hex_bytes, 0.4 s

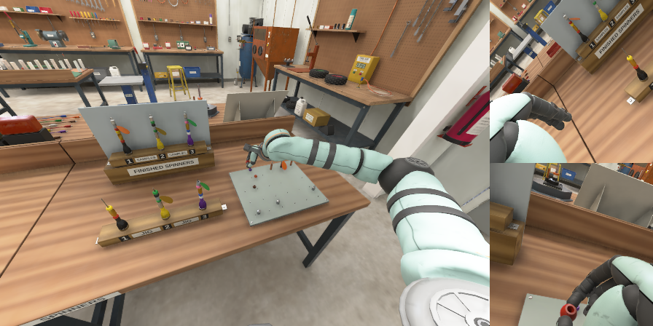R 29 402 486, -42 91 2, 5 0 100, 4, tips 15 26 90, 15 49 92, 5 37 56. L -458 231 -2, 0 100 0, 34 0 -94, 81, tips 13 10 103, 18 -89 104, 3 -90 105. Base. Head -20 32. Camera 549, 3 63 77, 100 -5 0

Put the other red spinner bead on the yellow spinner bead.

C245DF8318A08046CFFD38008008008008008008008008007FB801801800800800000800800800800800800800800800800800800800800
